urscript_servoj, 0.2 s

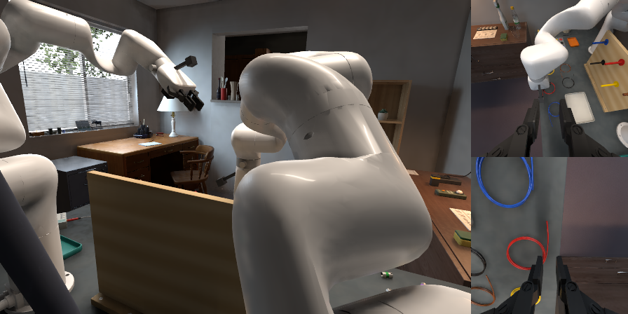R joints 51 43 -15 81 12 58 -65, 547 84 945, 0 0 -100, 99 15 0, 20. L joints 71 -26 -71 105 26 83 -91, 495 263 1282, 0 -78 -63, -100 0 0, 30. Camera -127 -282 1299, 83 51 -23, 53 -85 3
servoj([0.8936, 0.7426, -0.2618, 1.4145, 0.2104, 1.0123, -1.1319]) # right
rq_move(199) # right
servoj([1.2466, -0.4599, -1.2322, 1.8324, 0.4622, 1.4443, -1.5857]) # left
rq_move(170) # left

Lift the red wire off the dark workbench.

servoj([0.8943, 0.7621, -0.2569, 1.4045, 0.2120, 1.0034, -1.1270]) # right
rq_move(207) # right
